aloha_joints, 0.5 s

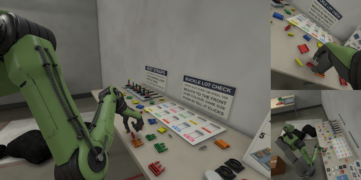R joints -18 36 133 -94 65, 356 -340 47, 0 -2 -100, 68 -73 2, 24, tips 15 28 124, 24 66 125, 6 67 125, -10 40 66. Torso joints 705. Base. Camera -152 -571 439, 87 38 -32, 40 -92 1
[-0.309, 0.633, 2.319, -1.638, 1.130, 0.25, 0.015, 0.028, 0.124, 0.024, 0.066, 0.125, 0.006, 0.067, 0.125, -0.010, 0.040, 0.066, 0.705, 0.000, 0.000, 0.000]

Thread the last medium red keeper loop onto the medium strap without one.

[-0.310, 0.617, 2.289, -1.604, 1.115, 0.25, 0.015, 0.027, 0.124, 0.024, 0.066, 0.125, 0.006, 0.067, 0.125, -0.010, 0.040, 0.066, 0.705, 0.000, 0.000, 0.000]
